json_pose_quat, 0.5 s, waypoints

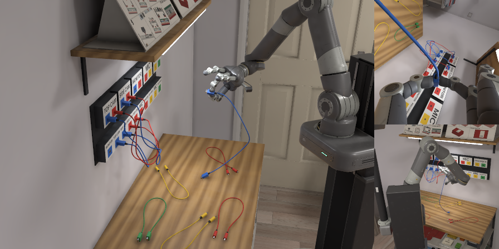R 434 -325 1192, 91 33 -27, 12 41 91, 5, tips 0 -17 157, 30 106 172, 0 12 160, -30 94 176. Base. Camera 1164 1232 1852, -34 -84 -42, -93 37 1
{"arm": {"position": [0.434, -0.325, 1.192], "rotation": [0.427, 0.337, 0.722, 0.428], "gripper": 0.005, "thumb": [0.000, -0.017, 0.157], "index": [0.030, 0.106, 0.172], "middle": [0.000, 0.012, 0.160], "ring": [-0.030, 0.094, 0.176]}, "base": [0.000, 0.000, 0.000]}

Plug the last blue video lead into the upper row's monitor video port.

{"arm": {"position": [0.450, -0.286, 1.309], "rotation": [0.409, 0.377, 0.618, 0.555], "gripper": 0.000, "thumb": [0.000, 0.001, 0.146], "index": [0.030, 0.108, 0.171], "middle": [0.000, -0.017, 0.138], "ring": [-0.030, 0.094, 0.177]}}
